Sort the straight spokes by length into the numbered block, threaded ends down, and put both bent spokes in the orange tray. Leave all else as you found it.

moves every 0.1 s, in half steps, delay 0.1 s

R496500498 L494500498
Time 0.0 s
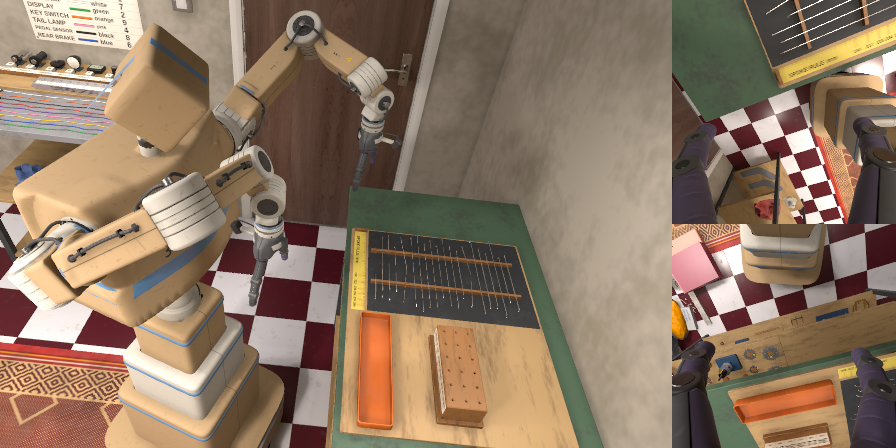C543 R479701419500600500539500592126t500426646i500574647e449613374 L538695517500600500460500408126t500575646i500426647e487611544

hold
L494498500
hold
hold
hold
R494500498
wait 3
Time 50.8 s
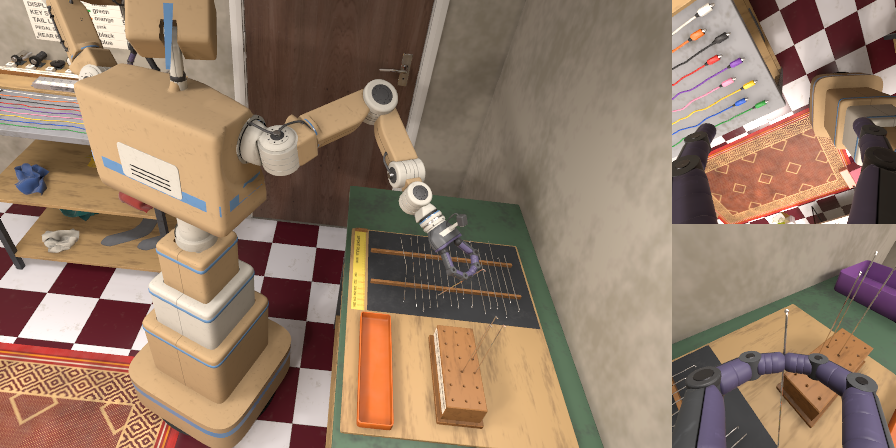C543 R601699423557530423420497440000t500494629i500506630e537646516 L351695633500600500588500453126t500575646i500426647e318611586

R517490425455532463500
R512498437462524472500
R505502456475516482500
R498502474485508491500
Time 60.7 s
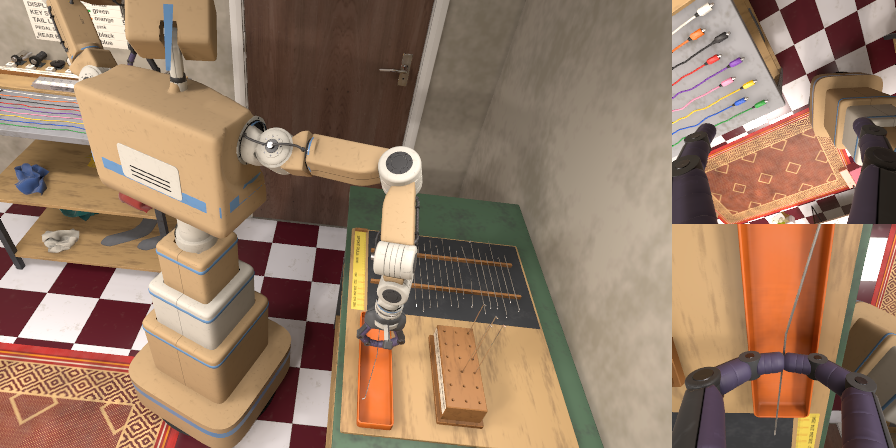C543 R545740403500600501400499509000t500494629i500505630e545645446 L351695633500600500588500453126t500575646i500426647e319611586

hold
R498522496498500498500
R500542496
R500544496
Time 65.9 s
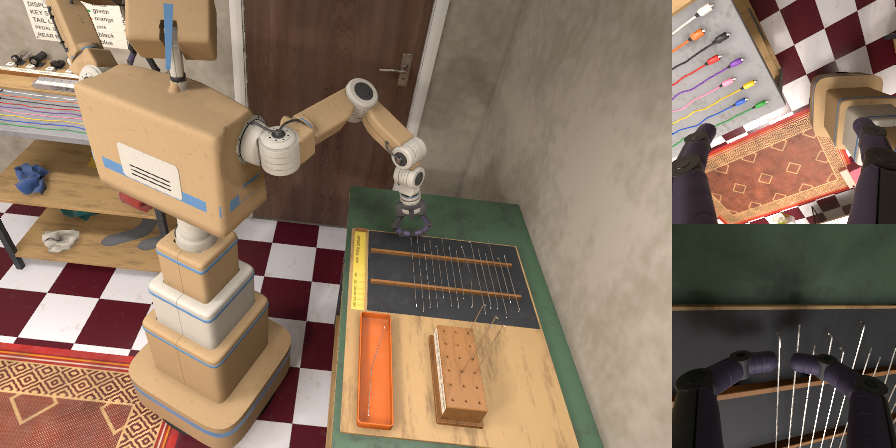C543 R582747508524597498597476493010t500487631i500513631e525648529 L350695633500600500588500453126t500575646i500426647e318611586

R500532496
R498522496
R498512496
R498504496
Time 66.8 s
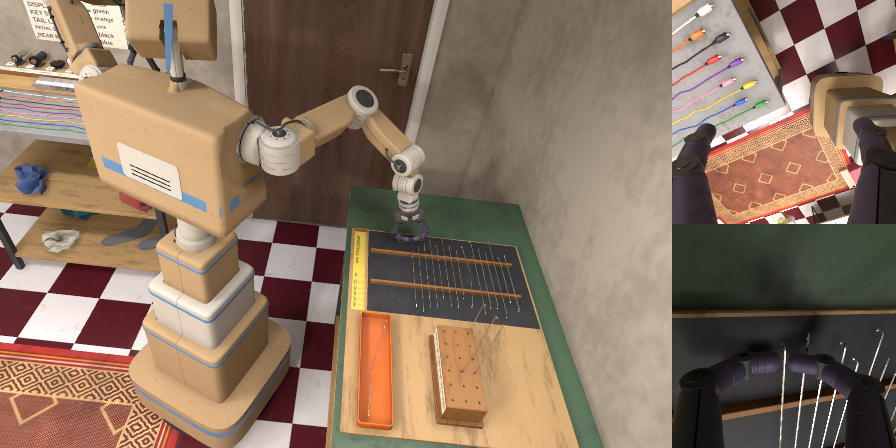C543 R582752508524597498597476493001t500491630i500509631e526652529 L350695633500600500588500453126t500575646i500426647e318611586

Rt500503500i500495500
Rt500499499i500499499
Rt500502498i500495497
R498498496t500504497i500494496
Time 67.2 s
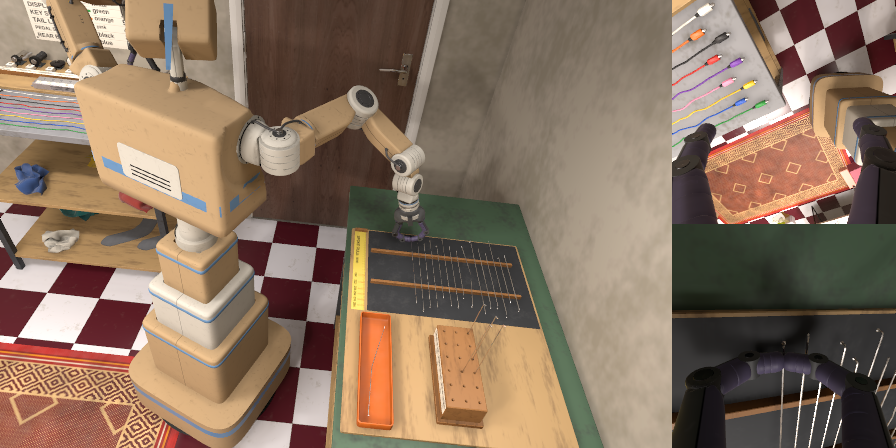C543 R582752508524597498597476493000t500492630i500506630e526652529 L350695633500600500588500453126t500575646i500426647e318611586

R498496496i500493496
R496486498503500508500
R494476498503500518500t500502499i500495498
R494472496502500524500i500496498
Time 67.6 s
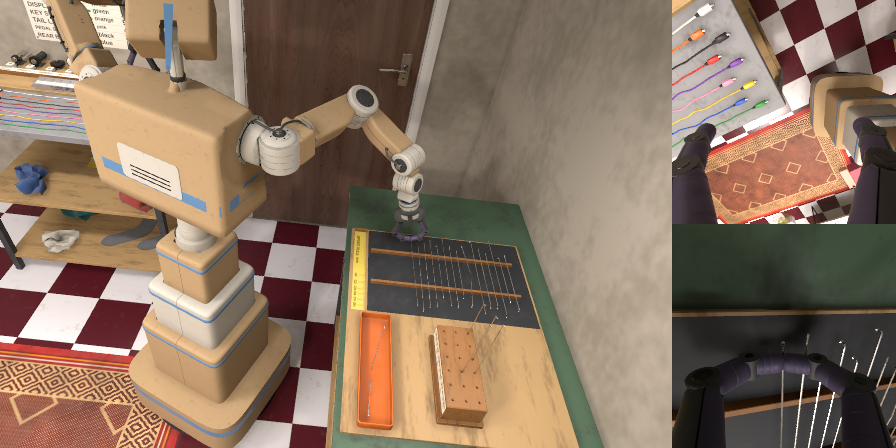C543 R582751508521598499598479492000t500493629i500505630e528650527 L350695633500600500588500453126t500575646i500426647e318611586

R494474494502500524500
R494484496501500516500
hold
hold
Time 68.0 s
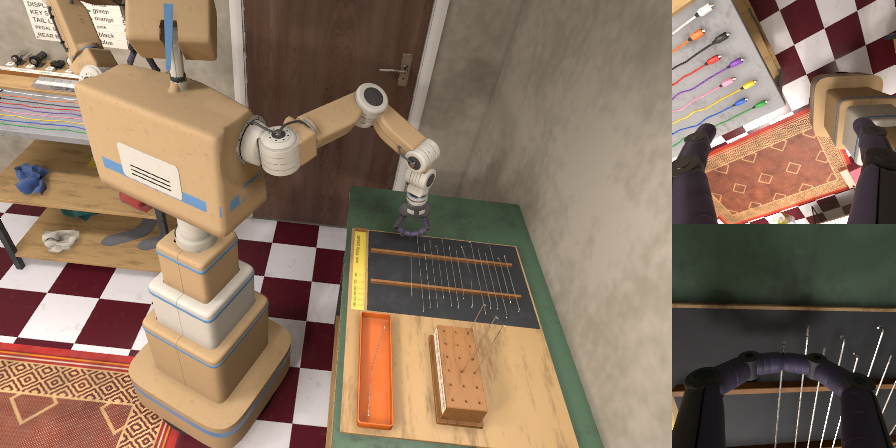C543 R581746508508600499599492492000t500493629i500505630e532647523 L351695633500600500588500453126t500575646i500426647e318611586

hold
R503488482504512500500
R512474463508528499500e522480471
R518462443512544497500e529464456
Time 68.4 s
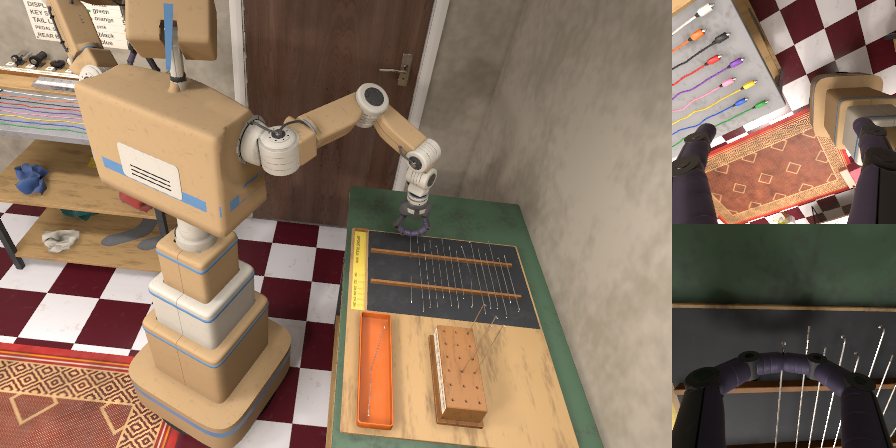C543 R581745506508600501599493487000t500493629i500505630e534644520 L351695634500600500588500453126t500575646i500426647e318611586

R521452428516554495500
R519446421518556493500
R515444417517556491500
R511446419515556489500
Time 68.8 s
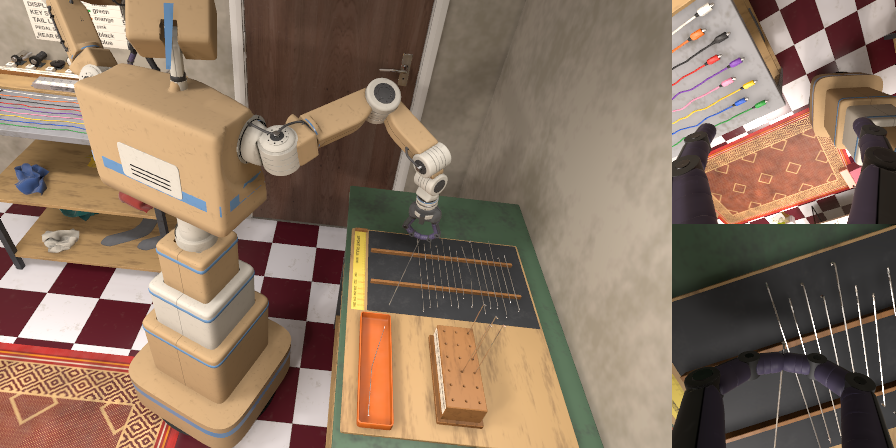C543 R586735492513599508587493451000t500493629i500505630e539634509 L351695633500600500588500453126t500575646i500426647e318611586

R507444417515556487500
R505442416513554485500
R502442414511552481500
R498442414507552480500e487460481
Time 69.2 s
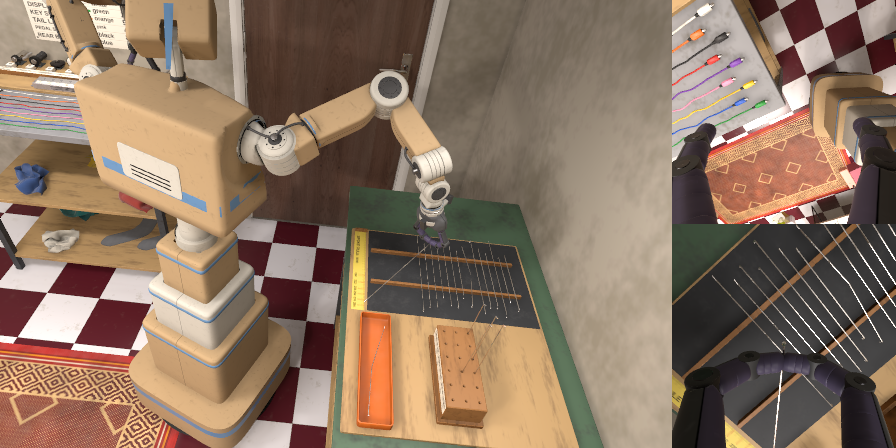C543 R588723475527596510559492420000t500493629i500505630e540625499 L351695633500600500588500453126t500575646i500426647e319611586

R497442416505550478500
R496442414503552478500
R494442412500552476500
R492442412498552474500
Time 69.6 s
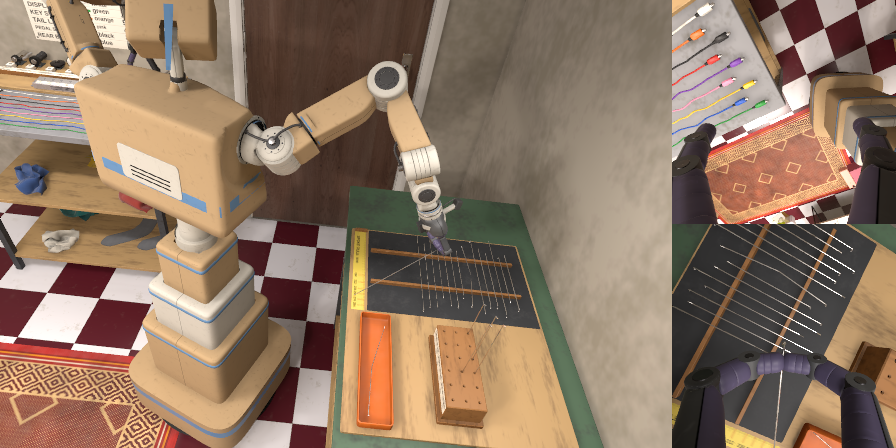C543 R588710455546589498520488403000t500493629i500505630e537617494 L351695633500600500588500453126t500575646i500426647e319611586

R492444414498548474500i500496497
R492444412496548474500
R490444412494548476500
R490444410492548474500e488500533
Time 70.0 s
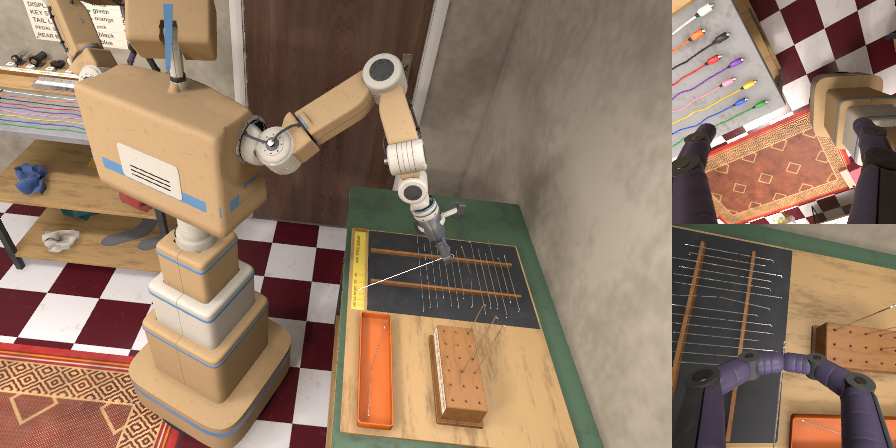C543 R587698437557579478483486402000t500493629i500505630e535614494 L351695633500600500588500453126t500575646i500426647e319611586

R490446410492546474500
R490446408490546473500t500503499
R490446408488544473500
R492448408488542471500
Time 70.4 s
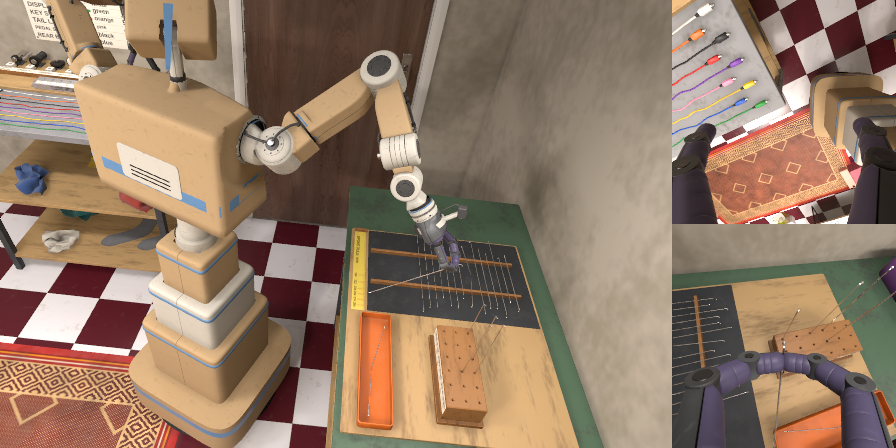C543 R585688421560568458454486412000t500493630i500505630e535615495 L351695633500600500588500453126t500575646i500426647e319611586

R492450406486540471500
R494454406484538471500
R496456408482538471500e520556527
R502460410478536471500e522564527
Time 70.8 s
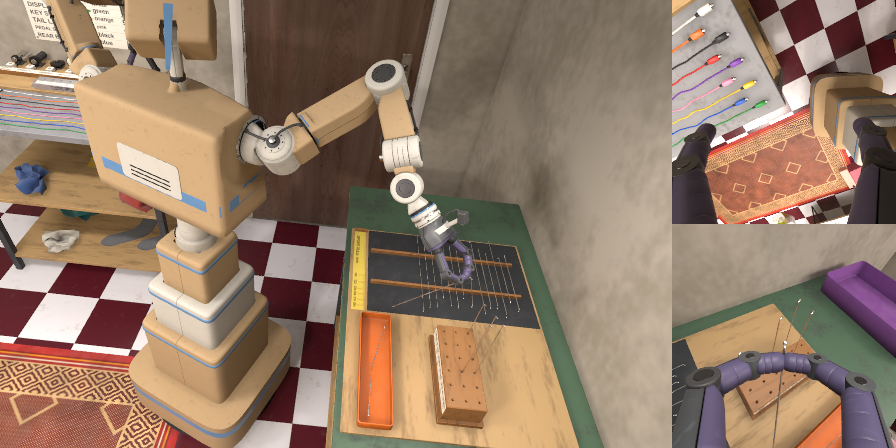C543 R584678402557551436430491430000t500494630i500505630e540622495 L351695633500600500588500453126t500575646i500426647e319611586

R506464411474534472500
R515470415470530474500
R527476418466528474500
R546486435464526476500
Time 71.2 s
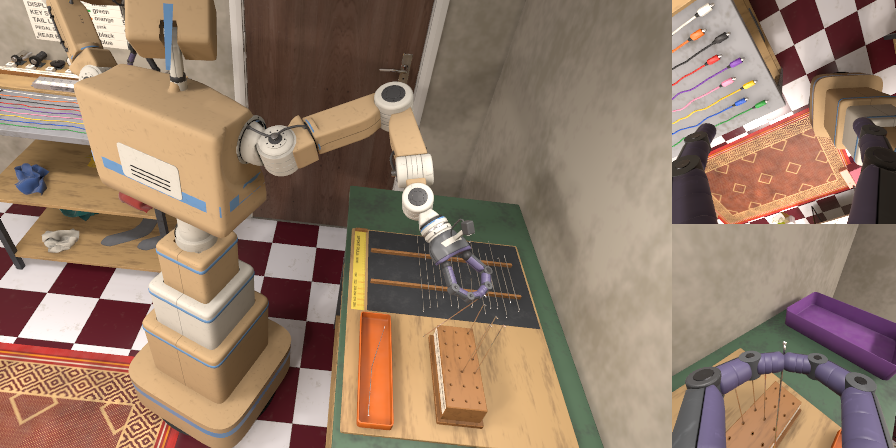C543 R587670384548527417414495449000t500494630i500505630e547638493 L351695633500600500588500453126t500575646i500426647e319611586

R561492450463524478500
R558498474471518484500
R546502491481512491500
R524502500492506497500
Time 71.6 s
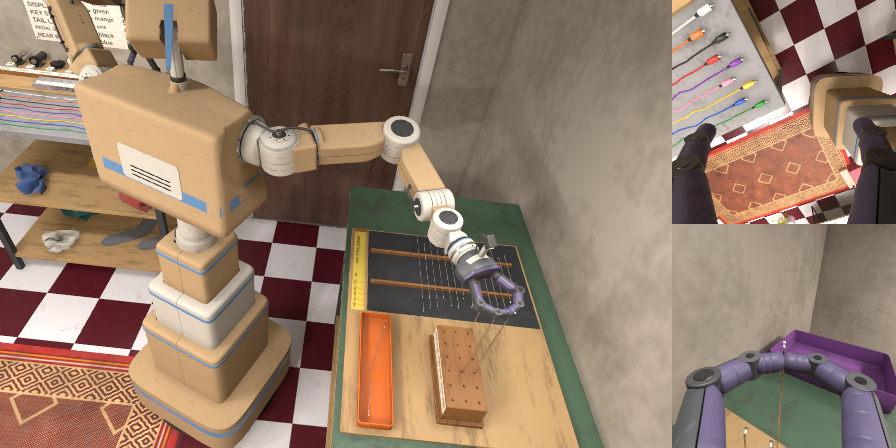C543 R599668375536502407407497464000t500494630i500505630e550653487 L351695633500600500588500453126t500575646i500426647e319611586

hold
R498500498
hold
hold
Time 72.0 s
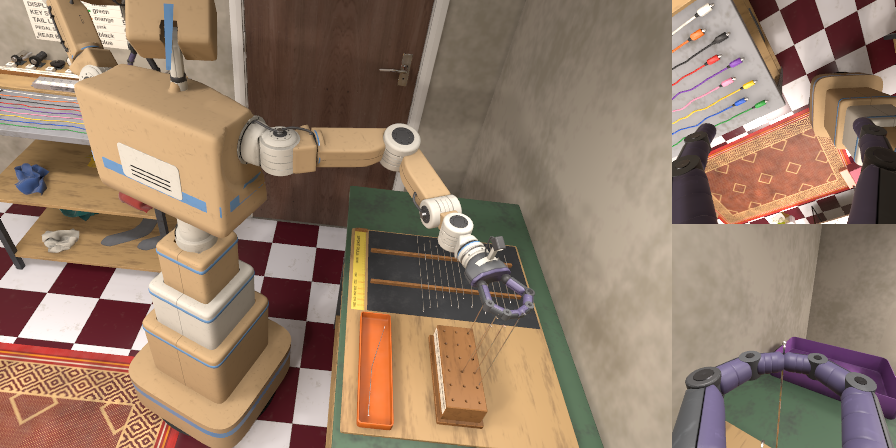C543 R600669375535500406407497465000t500494630i500505630e550654487 L351695633500600500588500453126t500575646i500426647e319611586

R498502498
R498506498
R496512496
R496516496
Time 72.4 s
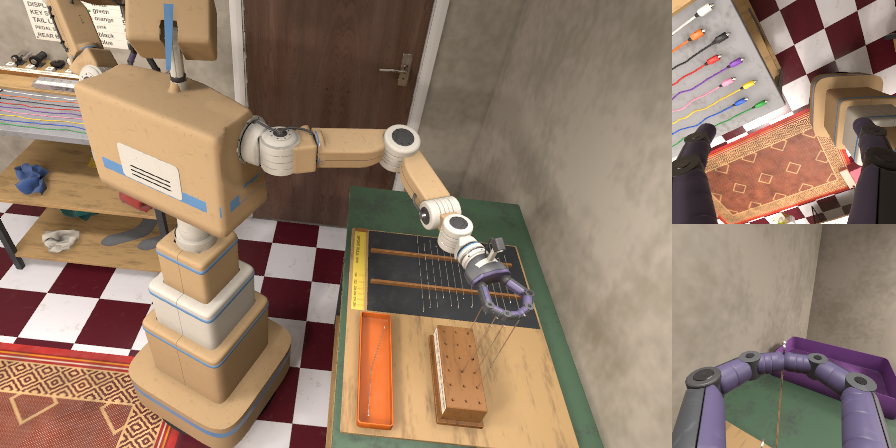C543 R600670375535500407407497465000t500494630i500505630e550655486 L351695633500600500588500453126t500575646i500426647e319611586

R496522498e499506508
R498528498e499514508
R498540498e498524506
R496550498
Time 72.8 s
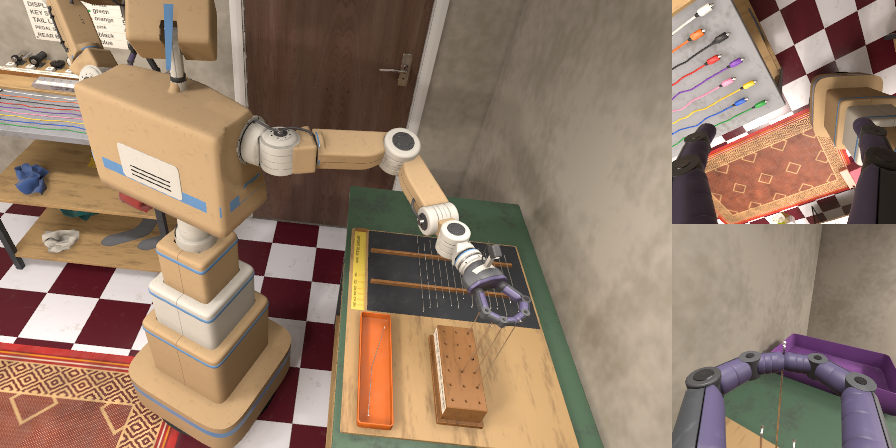C543 R600677375536500407407497464000t500494630i500505630e550658485 L351695633500600500588500453126t500575646i500426647e319611586

R496550498
R496542498
R498522498
hold
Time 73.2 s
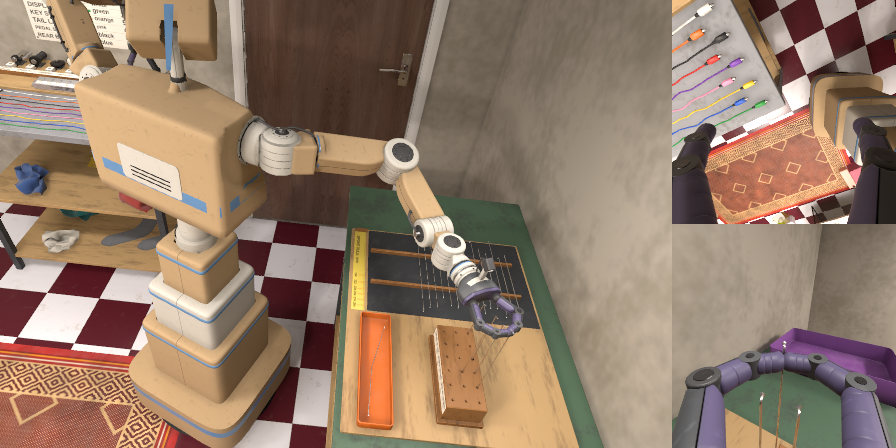C543 R600684375535500406407497465000t500494630i500505630e550663484 L351695633500600500588500453126t500575646i500426647e319611586

hold
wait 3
R498500500
hold
hold
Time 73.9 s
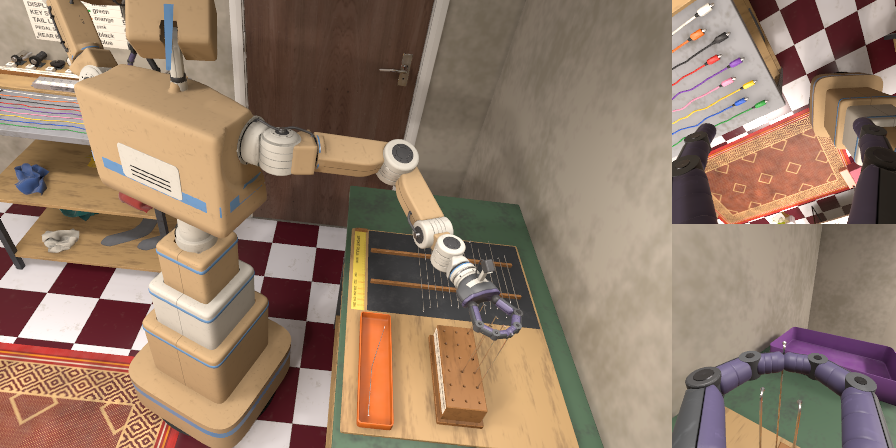C543 R600685375535500407407497465000t500494630i500505630e550663484 L351695633500600500588500453126t500575646i500426647e319611586

hold
Rt500501500i500498499
Rt500499500i500501500
Rt500493500i500508500
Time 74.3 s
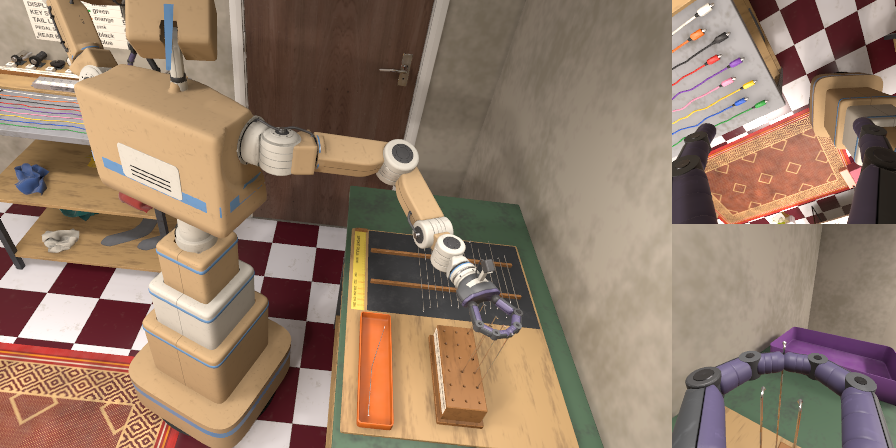C543 R600685375536500407407497464000t500493630i500505630e550663484 L351695633500600500588500453126t500575646i500426647e319611586

Rt500491500i500509500
Rt500494500
Ri500503500
hold
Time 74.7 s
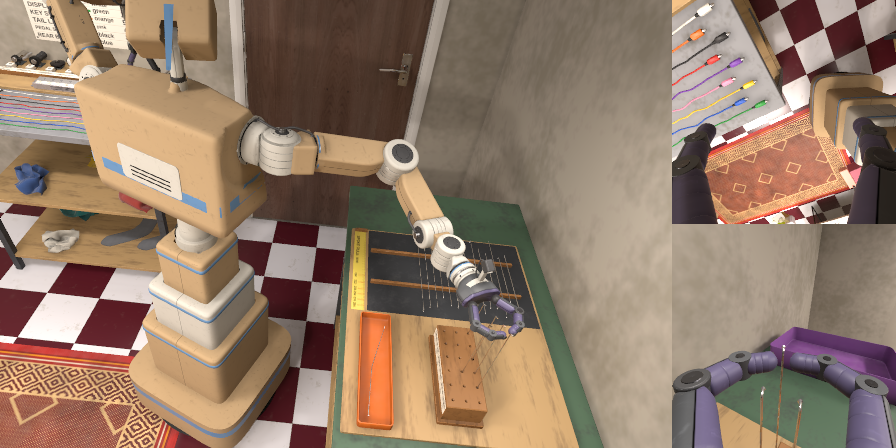C543 R600685375536500407407497464011t500486630i500513630e550663484 L351695633500600500588500453126t500575646i500426647e319611586

hold
R495494508
R488486529
R479484551508500501500
R472488568522502505500
